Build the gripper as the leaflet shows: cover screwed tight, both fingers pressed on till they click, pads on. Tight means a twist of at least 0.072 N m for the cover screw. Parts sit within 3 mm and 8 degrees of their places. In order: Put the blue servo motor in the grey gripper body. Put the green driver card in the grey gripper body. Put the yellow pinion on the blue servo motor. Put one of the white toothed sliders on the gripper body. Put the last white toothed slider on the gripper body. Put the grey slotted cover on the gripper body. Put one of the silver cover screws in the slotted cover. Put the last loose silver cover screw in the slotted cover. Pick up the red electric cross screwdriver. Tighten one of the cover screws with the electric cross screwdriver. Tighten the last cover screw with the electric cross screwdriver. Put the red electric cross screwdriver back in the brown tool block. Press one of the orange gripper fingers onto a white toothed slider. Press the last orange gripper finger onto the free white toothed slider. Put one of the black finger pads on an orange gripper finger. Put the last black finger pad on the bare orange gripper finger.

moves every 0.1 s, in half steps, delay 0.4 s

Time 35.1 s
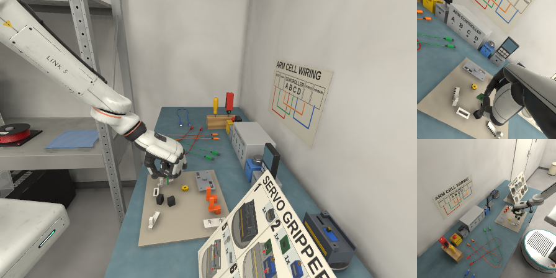C526 R471607391498600501598502518000t525556654i527577656m509564589r485560580l469559573e390469326

R601490479501502498500
R599492479501502498500
R599492479
R599492477500502496500
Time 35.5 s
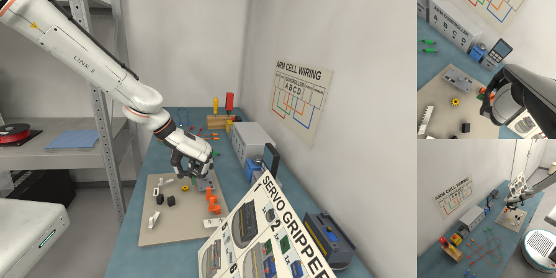C526 R493603387498600500599502516000t525556654i527577656m509564589r485560580l469559573e399471328

R598492474500504496500
R596492473
R595492471501502498500
R597492467
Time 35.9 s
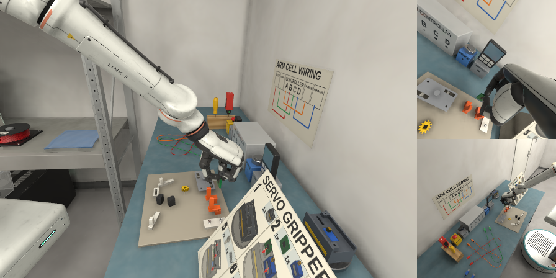C526 R515602383498600501599502515000t525556654i527577656m509564589r485560580l469559573e411476330

R595494466500502496500
R594494464500504496500
R591494460
R593494455
